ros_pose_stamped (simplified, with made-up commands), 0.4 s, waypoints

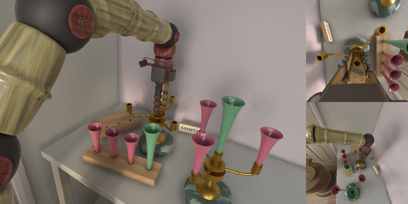R 662 28 186, -1 1 -100, -99 -12 1, 31. Base. Camera 40 -288 579, 77 43 -47, 51 -86 7
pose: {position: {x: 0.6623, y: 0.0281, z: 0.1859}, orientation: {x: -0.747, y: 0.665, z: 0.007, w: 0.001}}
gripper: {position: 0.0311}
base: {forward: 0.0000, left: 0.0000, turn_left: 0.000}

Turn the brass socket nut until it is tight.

pose: {position: {x: 0.6628, y: 0.0272, z: 0.1851}, orientation: {x: -0.374, y: 0.927, z: 0.003, w: -0.003}}
gripper: {position: 0.0253}
